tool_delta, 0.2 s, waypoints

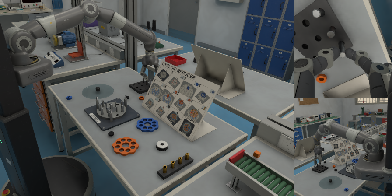R 37 645 1435, 5 100 1, 100 -5 4, 8, tips 0 -18 175, 30 100 174, 0 13 178, -30 102 174. Base. Camera 722, 1 48 87, 100 -2 0

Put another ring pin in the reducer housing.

R500501462500500500492t500511496i500499501m500483493r500506495 B500500500
